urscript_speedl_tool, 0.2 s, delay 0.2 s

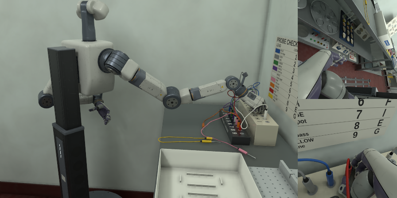R 588 482 1280, 40 85 34, 70 -4 -72, 2, tips 21 34 106, 18 57 108, 7 45 63, -10 43 56, -22 42 51. L -299 576 1449, -24 3 -97, -87 -46 20, 96, tips 15 12 123, 21 -106 124, 4 -106 125, -13 -107 122, -28 -104 102. Base. Camera 591, 0 31 95, 100 -1 0

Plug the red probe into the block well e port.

speedl(in_tool([0.001, 0.000, -0.002, 0.00, 0.00, 0.00]), a=5) # right
rq_move(221) # right
set_thumb([-0.009, -0.023, 0.001]) # right
set_index([-0.004, 0.032, 0.000]) # right
set_middle([0.000, -0.003, 0.027]) # right
set_ring([0.002, -0.012, 0.019]) # right
set_little([-0.002, -0.005, 0.019]) # right
speedl(in_tool([0.000, 0.000, 0.000, 0.00, 0.00, 0.00]), a=5) # left
rq_move(0) # left
set_thumb([0.000, 0.000, 0.000]) # left
set_index([0.000, 0.000, 0.000]) # left
set_middle([0.000, 0.000, 0.000]) # left
set_ring([0.000, 0.000, 0.000]) # left
set_little([0.000, 0.000, 0.000]) # left
set_base([0.000, 0.000, 0.00])
